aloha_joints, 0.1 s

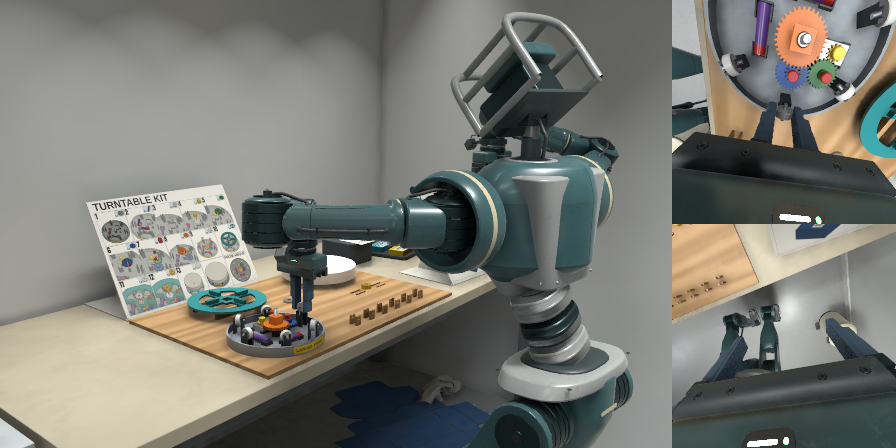R joints 123 73 -91 126 -62 109 -123, 307 -293 263, -1 0 -100, 0 -100 0, 110. L joints 93 56 -100 111 -91 82 -28, 428 240 65, 0 0 -100, 99 12 0, 22. Torso joints 382. Base. Camera -626 1130 531, 71 -67 -20, -68 -73 1
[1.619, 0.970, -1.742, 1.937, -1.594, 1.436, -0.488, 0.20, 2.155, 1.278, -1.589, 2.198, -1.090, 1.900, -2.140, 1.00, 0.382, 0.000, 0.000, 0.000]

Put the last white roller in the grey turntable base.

[1.600, 0.968, -1.750, 1.933, -1.612, 1.418, -0.487, 0.00, 2.155, 1.279, -1.589, 2.198, -1.090, 1.900, -2.141, 1.00, 0.382, 0.000, 0.000, 0.000]
